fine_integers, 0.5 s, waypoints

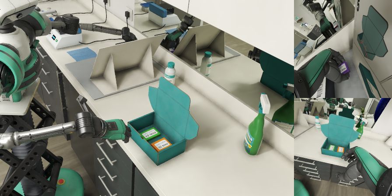R 444 -335 199, -7 42 -91, 93 35 8, 50, tips 15 14 124, 21 79 125, 4 80 125, -13 79 122, -27 81 110. L 601 582 42, 7 3 -100, -83 -55 -8, 40, tips 16 -18 124, 20 -73 126, 4 -73 126, -13 -73 122, -27 -69 109. Base. Camera 483 -1164 956, 8 81 -58, 100 -6 5
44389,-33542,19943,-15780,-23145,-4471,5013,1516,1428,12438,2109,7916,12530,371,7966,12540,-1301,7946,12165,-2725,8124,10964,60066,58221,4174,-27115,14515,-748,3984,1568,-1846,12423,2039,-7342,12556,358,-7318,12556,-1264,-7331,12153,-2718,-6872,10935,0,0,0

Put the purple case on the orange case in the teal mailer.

44365,-33591,19982,-15778,-23147,-4481,4958,1496,1477,12436,2145,7879,12533,375,7912,12466,-1299,7962,12168,-2731,8137,10962,59164,55203,17590,-27095,14488,-756,2542,1592,-3826,12022,2010,-6168,12340,390,-6667,12408,-1233,-7187,12203,-2722,-6853,10934,1,38,-6
